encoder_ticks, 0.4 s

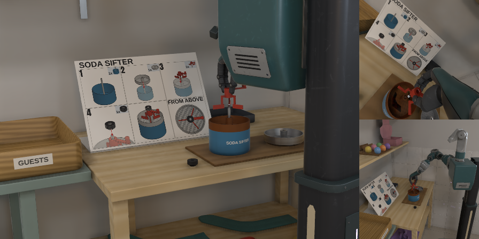R joints 93 71 -104 140 45 -80 90, 425 -205 193, 0 1 -100, 97 -25 0, 15, tips 15 31 124, 23 62 125, 6 61 125, -10 43 56, -22 42 51. Torso joints 730. Base. Camera -696 827 466, 77 -59 -23, -61 -79 -3
3111,2858,870,3644,2564,1135,3070,15,15,31,124,23,62,125,6,61,125,-10,43,56,-22,42,51,730,0,0,2048

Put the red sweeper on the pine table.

3152,2711,905,3594,2645,1082,3101,0,17,49,118,22,53,122,6,54,122,-10,43,56,-21,41,51,731,0,0,2048
